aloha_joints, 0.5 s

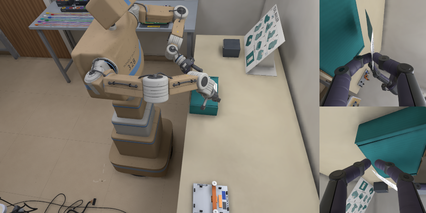R joints 108 21 -124 80 -33 22 2, 527 -111 936, 19 46 -87, -93 38 0, 5, tips 0 -11 146, 0 11 147. L joints 81 23 -107 119 -3 -65 -69, 468 -4 967, 78 -47 -41, 46 0 89, 0, tips 0 6 145, 0 -6 145. Torso joints 484. Base. Camera 456 -879 1822, -17 60 -78, 98 17 -9
[1.417, 0.393, -1.870, 2.069, -0.053, -1.137, -1.196, 0.00, 0.000, 0.006, 0.145, 0.000, -0.006, 0.145, 1.893, 0.372, -2.158, 1.390, -0.584, 0.388, 0.037, 0.04, 0.000, -0.011, 0.146, 0.000, 0.011, 0.147, 0.484, 0.000, 0.000, 0.000]

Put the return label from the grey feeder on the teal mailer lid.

[1.389, 0.358, -1.816, 2.047, -0.138, -1.150, -1.154, 0.00, 0.000, -0.005, 0.139, 0.000, 0.010, 0.137, 1.892, 0.372, -2.158, 1.390, -0.584, 0.388, 0.036, 0.04, 0.000, -0.011, 0.146, 0.000, 0.011, 0.146, 0.484, 0.000, 0.000, -0.001]
